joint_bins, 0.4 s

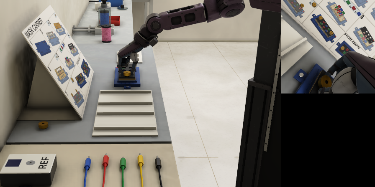R joints -52 18 51 101 47 -40 2, 98 -527 45, 0 0 -100, 71 -71 0, 11, tips 10 23 105, 13 56 105, 6 37 59, -8 33 54, -17 33 48. Torso joints 833. Base. Camera 1046 426 522, -67 -63 -38, -69 73 1

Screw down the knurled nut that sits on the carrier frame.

128 128 128 128 128 128 128 53 120 126 128 134 130 128 128 128 128 128 128 128 128 128 128 128 128 128 128
